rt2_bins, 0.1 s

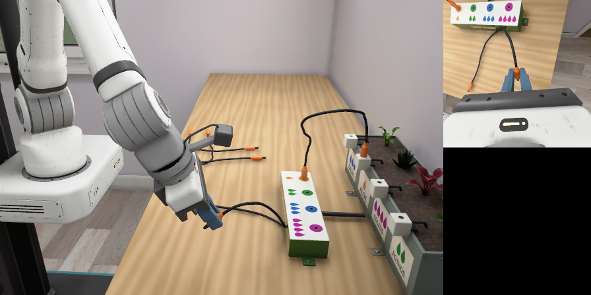R 490 -308 108, 40 29 -87, 24 -95 -21, 12. Base. Camera 544 -823 464, -7 91 -41, 100 8 0

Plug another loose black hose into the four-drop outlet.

0 140 128 129 132 116 134 255 128 128 128
